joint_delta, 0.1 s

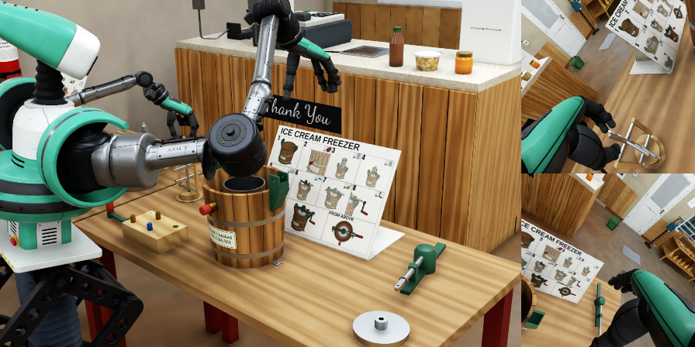R joints 104 51 -54 91 -109 101 -148, 554 -268 482, 0 0 -100, 100 0 0, 96, tips 15 -12 123, 21 106 124, 4 106 125, -13 107 122, -28 104 102. L joints 58 68 -41 88 84 -63 -16, 574 381 214, 1 1 -100, -89 45 -1, 25, tips 15 -27 124, 24 -66 126, 6 -66 125, -10 -40 66, -22 -39 60. Torso joints 229. Base. Camera -370 -1384 846, 54 76 -36, 81 -59 -4

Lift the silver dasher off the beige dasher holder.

L485499497498498518495499t500500500i500500500m500500500r500500500l501500500 B500500500
